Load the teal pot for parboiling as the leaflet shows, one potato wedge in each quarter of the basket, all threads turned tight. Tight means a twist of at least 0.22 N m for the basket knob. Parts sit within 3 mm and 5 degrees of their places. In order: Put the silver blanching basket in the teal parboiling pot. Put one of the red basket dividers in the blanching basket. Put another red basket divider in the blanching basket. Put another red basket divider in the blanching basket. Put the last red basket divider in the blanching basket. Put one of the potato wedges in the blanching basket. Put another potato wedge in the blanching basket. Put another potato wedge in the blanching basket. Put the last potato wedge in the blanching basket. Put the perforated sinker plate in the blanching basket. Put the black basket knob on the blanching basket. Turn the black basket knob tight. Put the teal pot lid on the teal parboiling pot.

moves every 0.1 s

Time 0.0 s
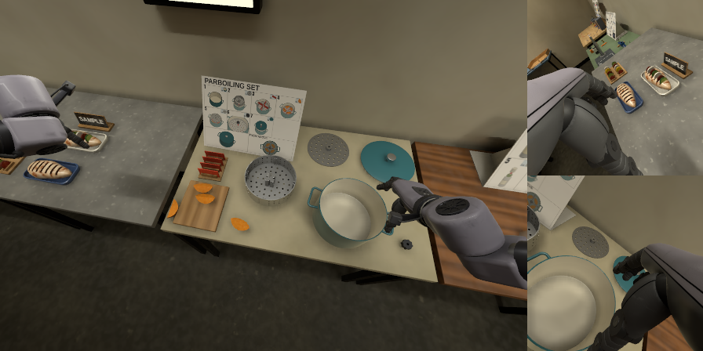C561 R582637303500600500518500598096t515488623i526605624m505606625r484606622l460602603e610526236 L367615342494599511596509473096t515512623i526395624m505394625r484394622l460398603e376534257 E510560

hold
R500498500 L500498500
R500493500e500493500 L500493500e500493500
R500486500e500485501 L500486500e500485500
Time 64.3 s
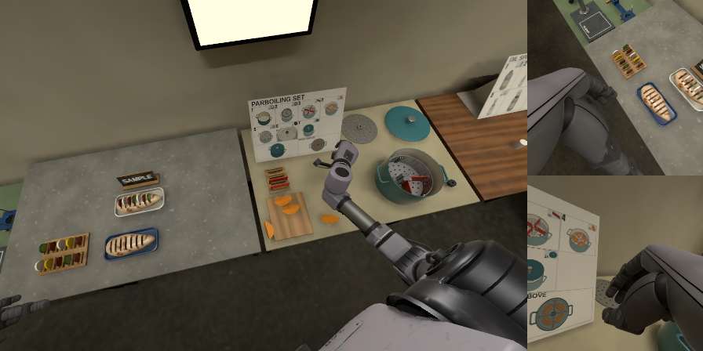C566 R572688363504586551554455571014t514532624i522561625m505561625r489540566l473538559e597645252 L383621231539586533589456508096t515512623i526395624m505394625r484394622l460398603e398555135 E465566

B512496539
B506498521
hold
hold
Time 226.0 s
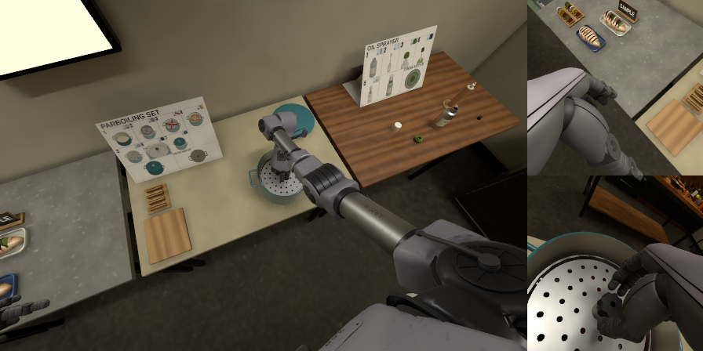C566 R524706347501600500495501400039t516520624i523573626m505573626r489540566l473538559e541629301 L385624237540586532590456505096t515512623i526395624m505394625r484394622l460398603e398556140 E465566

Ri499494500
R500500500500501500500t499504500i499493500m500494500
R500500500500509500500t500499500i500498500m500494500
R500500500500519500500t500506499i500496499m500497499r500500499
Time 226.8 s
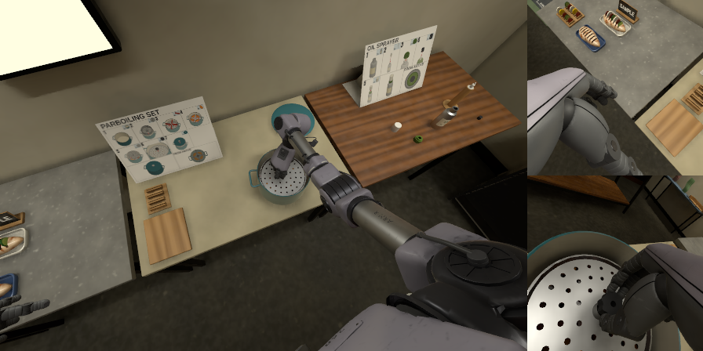C566 R524707347502600500441501419029t515524624i522567626m505568625r489540563l473538557e556638295 L385623237540586532590456505096t515512623i526395624m505394625r484394622l460398603e398557140 E465566

R501500500501553501500t502516496r500500497l500500498
R501500501501554501500t503516496r500500497l500500498
R501500500501554501500
R501500500501553501500r500501497l500501498
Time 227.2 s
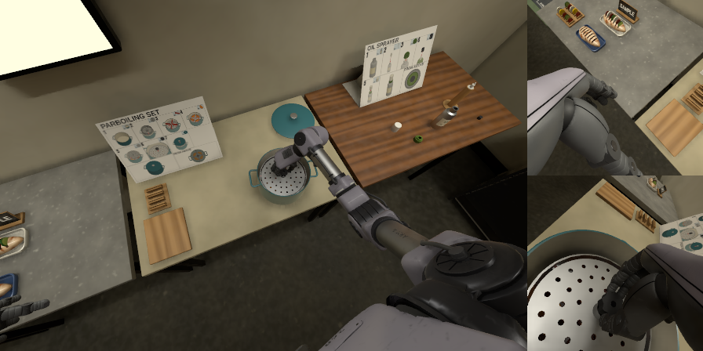C566 R524707347502600500401502484029t515524624i522567625m505568625r489540559l473538554e576646281 L385623237540586532590456505096t515512623i526395624m505394625r484394622l460398603e398557140 E465566

R501500500501555501500
R501500499501555501500
R500500500501553501500r500501499l500501498
R500500500502553500500
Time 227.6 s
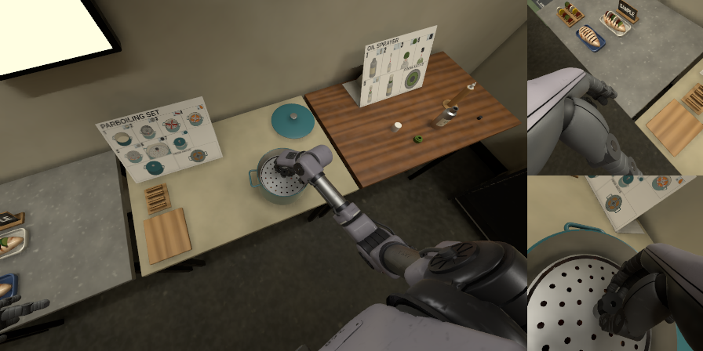C566 R524707347501600499420501560029t515524624i522567625m505568625r488541557l473539552e578652262 L385624237540586532590456505096t515512623i526395624m505394625r484394622l460398603e398556140 E465566

R500499500502553500500
R500499499501553499500r500501499l500501499
R499500500501554499500
R498499500502554499500
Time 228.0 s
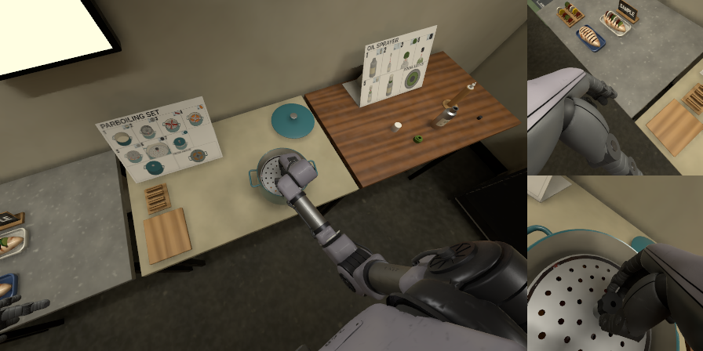C566 R524707347500600499487501599029t515524624i522567625m505568625r488543556l472540551e563655250 L385624237540586532590456505096t515512623i526395624m505394625r484394622l460398603e398556140 E465566

R499499500502554499500
R499499500501554499500
R499499501501554499500
R498499501501553499500
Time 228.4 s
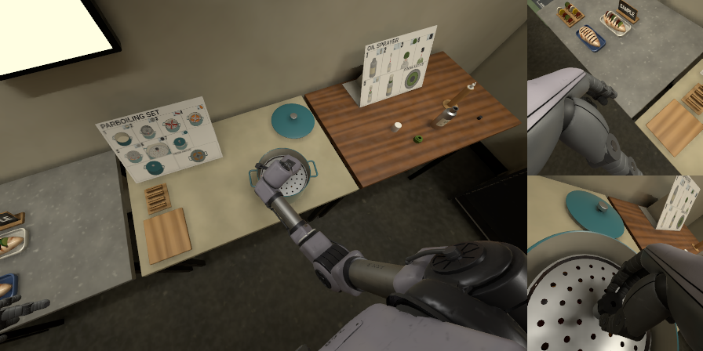C566 R524707347500600500561500579029t515524624i522567625m505567625r488543556l472540551e547653255 L385624237540586532590456505096t515512623i526395624m505394625r484394622l460398603e398557140 E465566

R498499500500555499500
R498499500500555499500
R499499501500553499500
R499499501500553500500
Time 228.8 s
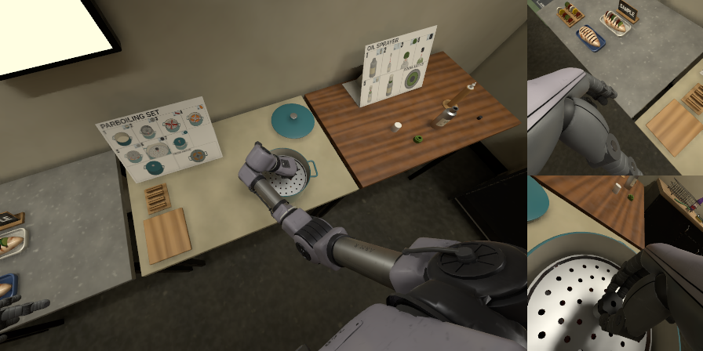C566 R524707347500600501599499512029t515524624i522567625m505568625r488543556l472540551e535645272 L385624237540586532590456505096t515512623i526395624m505394625r484394622l460398603e398557140 E465566

R499499501500549500500
R499499501499542500500
R500498500499533500500
R500498500499525500500
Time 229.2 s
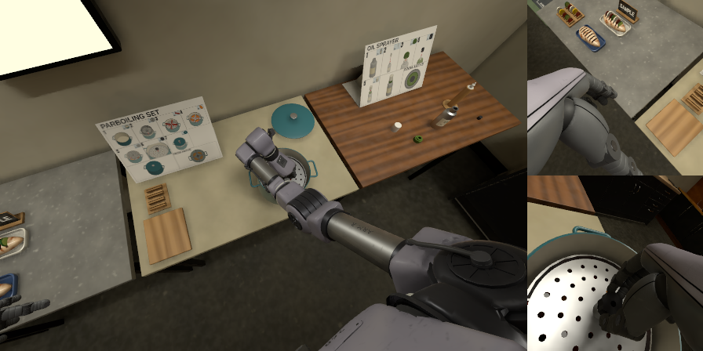C566 R524707347501600501587500451029t515524624i522567625m505568625r488543556l472540551e531635288 L385624237540586532590456505096t515512623i526395624m505394625r484394622l460398603e398557140 E465566

R500499500500514500500
hold
hold
hold
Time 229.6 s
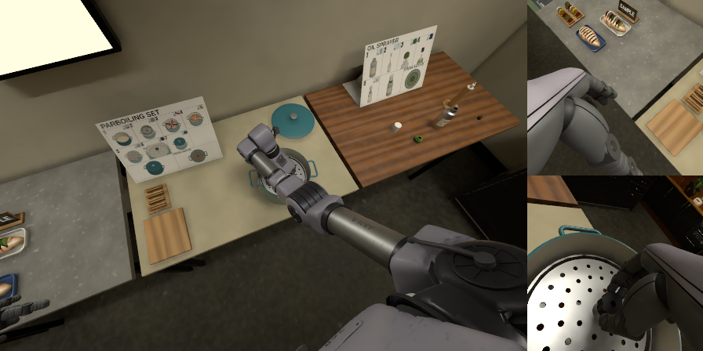C566 R524707347501600501581500441029t515524624i522567625m505567625r488543556l472540551e531633291 L385624237540586532590456505096t515512623i526395624m505394625r484394622l460398603e398557140 E465566

hold
hold
R499498501
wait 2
R500498501
Rt501508499i500495499m500496499
R499498500t500501500i500500501m500499500
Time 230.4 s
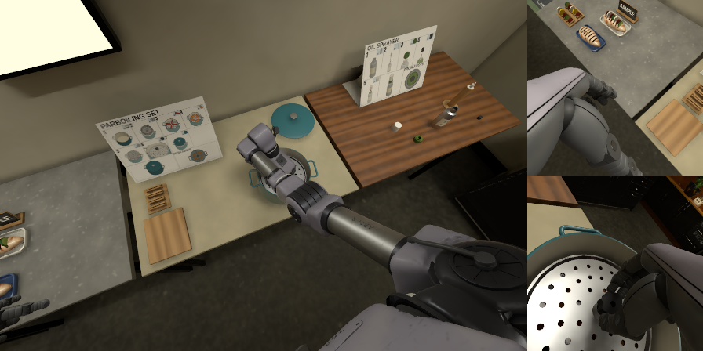C566 R524707347501600500581500441029t516524624i522568626m505568626r488543556l472540551e530633291 L385623237540586532590456505096t515512623i526395624m505394625r484394622l460398603e398556140 E465566

Rt500499500i500501500m500501500
hold
R499499500500495500500t500499499i500500499m500501499
R499500500499487500500t500499500i500501500
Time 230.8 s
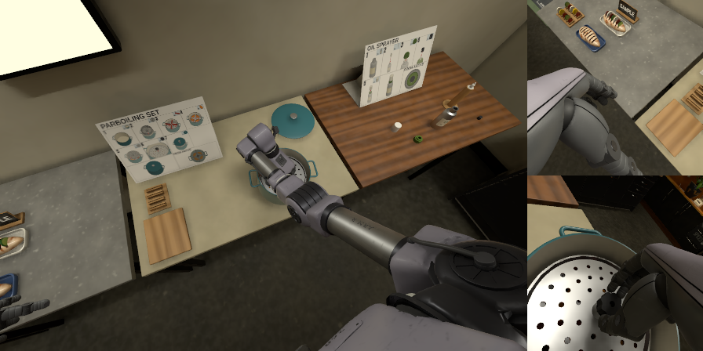C566 R524706347501600501582500443033t516522624i523570626m505570626r488543556l472540551e530633290 L385624237540586532590456505096t515512623i526395624m505394625r484394622l460398603e398556140 E465566

R499501500499478500500t500496500i500503500m500504500
R500500500500469500500t500498500i500504500m500504500
R500500499500461500500i500502500m500503500
R500501499500455499500i500502500r500499503l500499502
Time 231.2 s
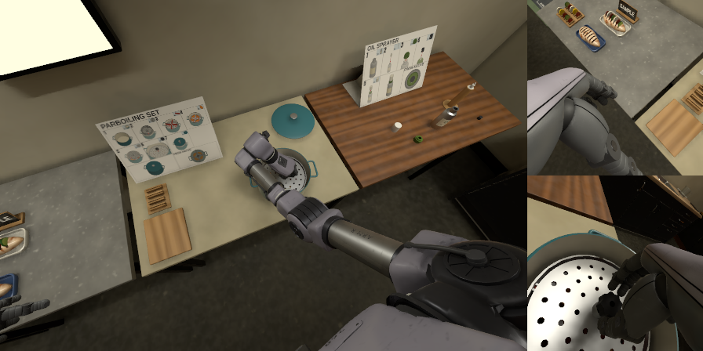C566 R524706347500600500599500484039t515520624i523573626m505574626r488543556l472540551e532640280 L385624237540586532590456505096t515512623i526395624m505394625r484394622l460398603e398556140 E465566

R500501500501452499500r500498506l501498505
R501501499501450500500r500497507l501498506
R501501499500450500500r500499506l500499505
R500501500500450500500i500499500r500500504l500499504
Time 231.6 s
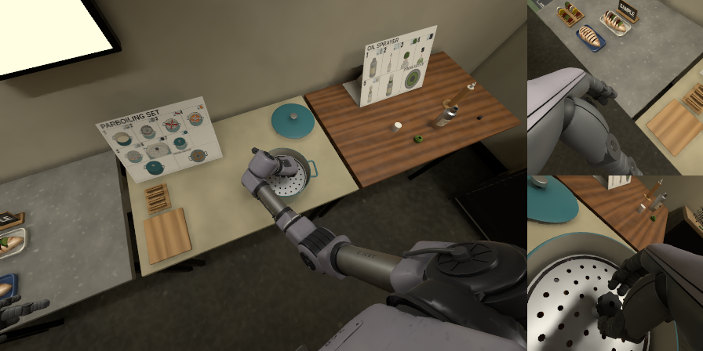C566 R524706347501600499584500554040t515520624i523574626m505574626r489540563l473538557e540650262 L385624237540586532590456505096t515512623i526395624m505394625r484394622l460398603e398556140 E465566

R500500500500450500500
R501500499501450500500
R501500500501450501500r500500501
R500500500500450501500
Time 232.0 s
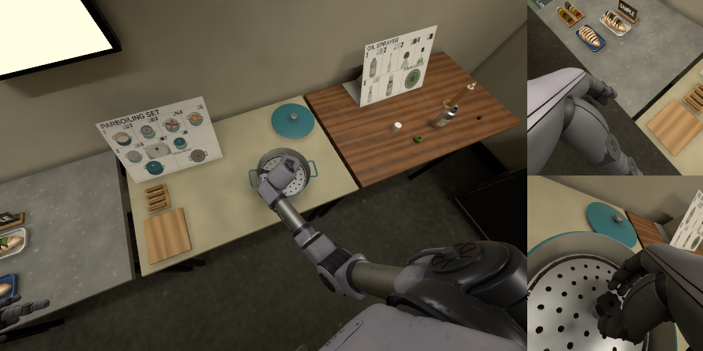C566 R523706347502600500527500596039t515520624i523573626m505574626r489540565l473537559e553654251 L385624237540586532590456505096t515512623i526395624m505394625r484394622l460398603e398556140 E465566

R501500501500452501500
R500500500500459501500
R500500500500465501500
R500500500500473501500
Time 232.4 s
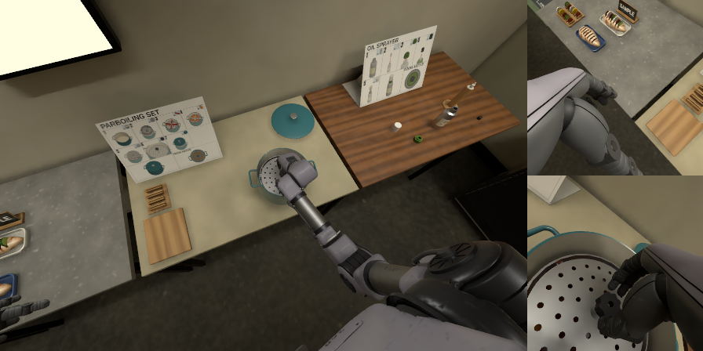C566 R524706347502600501465500593039t515520624i523573626m505574626r489540566l473537559e567655251 L385624237540586532590456505096t515512623i526395624m505394625r484394622l460398603e398557140 E465566

R500500500499482501500
hold
R500500500500498501500
hold
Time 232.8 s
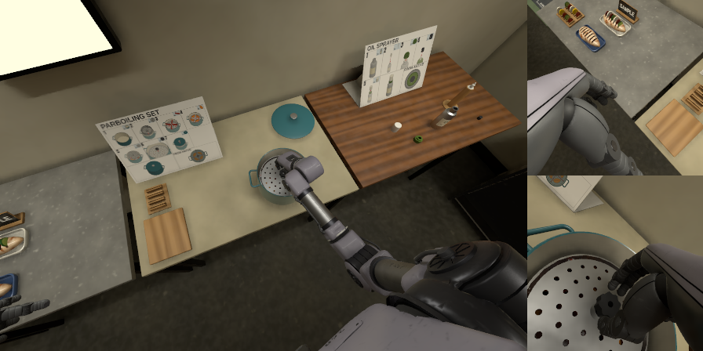C566 R524706347501600501450500586039t515520624i523573626m505574626r489540566l473537559e571654253 L385624237540586532590456505096t515512623i526395624m505394625r484394622l460398603e398557140 E465566

hold
Rt500503501i500495500m500496500
Rt500504501i499493500m500494500
Rt499504500i499493499
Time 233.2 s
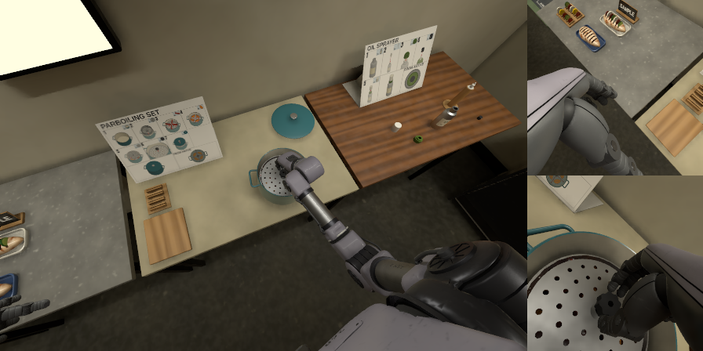C566 R524706347501600501450500586033t516522625i522570626m505571626r489540566l473537559e571654253 L385624237540586532590456505096t515512623i526395624m505394625r484394622l460398603e398557140 E465566

Ri500498500m500494500
Rt500500499m500494500
Rt500501500i500498500m500499500
R500500500t501516496i499490497m500494497r500500499l500500499
Rt502528492i499485496m500489495r500500497l500500498
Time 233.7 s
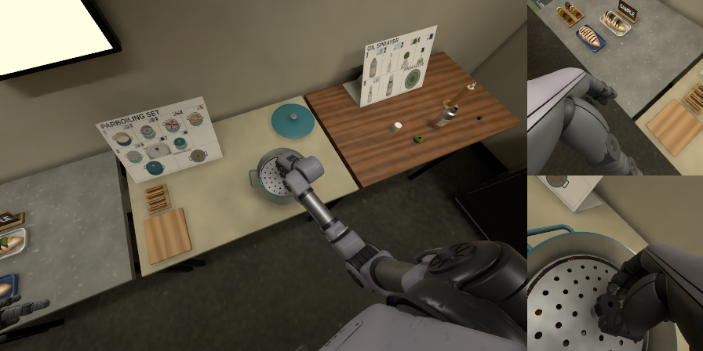C566 R524706347501600501450500587030t515523624i522568626m505567626r489540566l473537559e571654253 L385624237540586532590456505096t515512623i526395624m505394625r484394622l460398603e398557140 E465566

R500501500t503529491i499485495m500487494l500500497
R500503500t503529490i499484495m500487494r500500497
R501504499t503530490r500500497l500500498
R501505499t504534488i499482494m500486494l500500498
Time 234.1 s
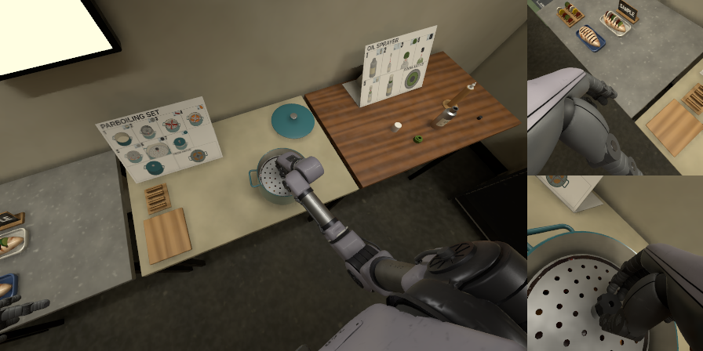C566 R523706347501600501450500587027t515524624i522567625m505566625r489540562l473537556e571654253 L385624237540586532590456505096t515512623i526395624m505394625r484394622l460398603e398556140 E465566

R501507498t504537485i498480493m500484493r500500497l500500498
R501508498t505539484i498479493m500483493l500501498
R501509498r500501497l500501498
Rl500501498
Ri498480493r500501498
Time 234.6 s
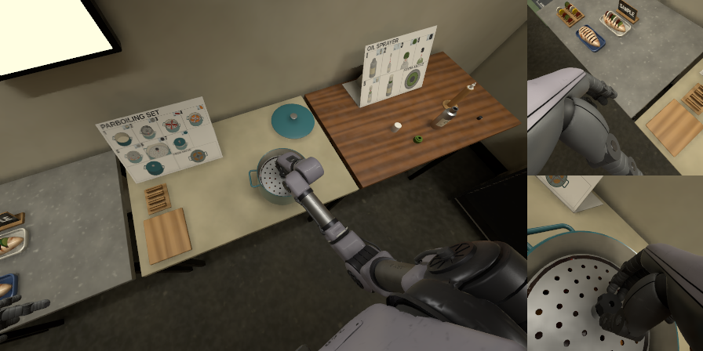C566 R523707347501600501450499587027t515524624i522566625m505565624r488541557l473538552e571654253 L385624237540586532590456505096t515512623i526395624m505394625r484394622l460398603e398557140 E465566

hold
Rr500501499l500501499
R501508497499504500500
R501508497499511500500
R502508496499516500500
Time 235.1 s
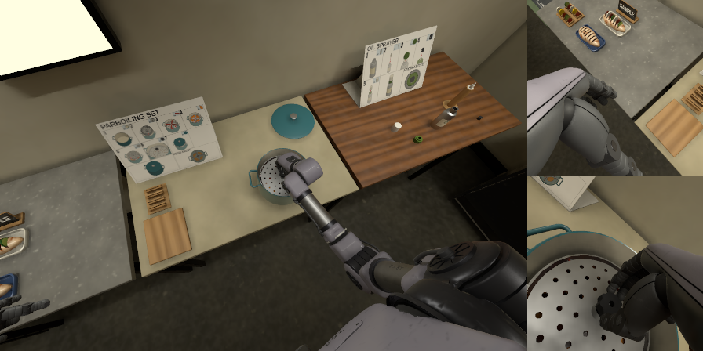C566 R523707347500600501456499590027t514524624i522567625m505565624r488542556l472539551e569655252 L385624237540586532590456505096t515512623i526395624m505394625r484394622l460398603e398557140 E465566

R502508495499517499500
R502508495499518499500
R501508495499518500500
R501508496499518500500
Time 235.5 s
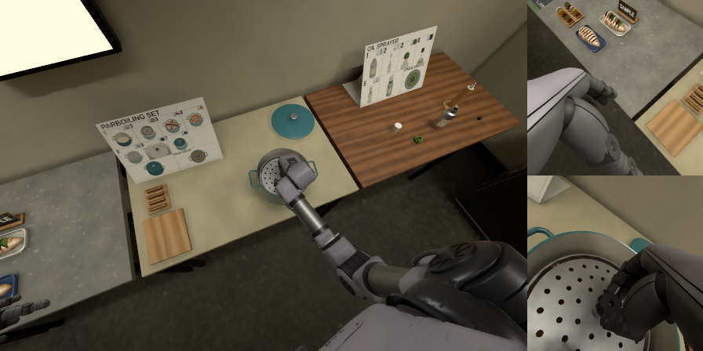C566 R524707347500600501481499598027t514525624i522567625m505566625r488542556l472539551e564655249 L385624237540586532590456505096t515512623i526395624m505394625r484394622l460398603e398557140 E465566

R501508496499518499500
R501508496499518499500
R501508496499518500500
R502508495499518500500
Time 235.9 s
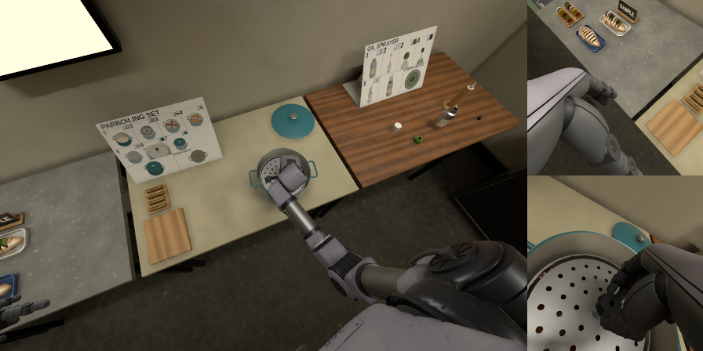C566 R524707347500600501507499600027t514525624i522567625m505566625r488542556l472539551e558655249 L385624237540586532590456505096t515512623i526395624m505394625r484394622l460398603e398557140 E465566

R501508496499518500500
R501508496499518500500
R501508496499518500500
R501508496498518499500m500481492r500501499l500501500
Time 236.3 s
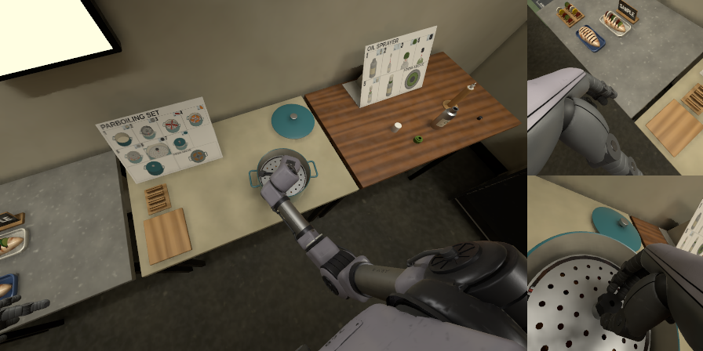C566 R524707347500600501533499594027t514525624i522567625m505566625r488542556l472539551e553654250 L385624237540586532590456505096t515512623i526395624m505394625r484394622l460398603e398557140 E465566

R501508496498518499500
R501508495499514500500
R501508495499507500500
hold
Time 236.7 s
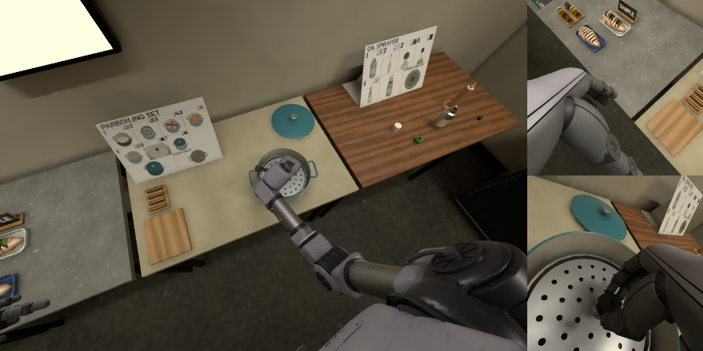C566 R524707347501600501550499587027t514525624i522567625m505566625r488543555l472540551e549653252 L385624237540586532590456505096t515512623i526395624m505394625r484394622l460398603e398557140 E465566

hold
R501508496499508500500
R501509496499515500500
R501509496499518500500
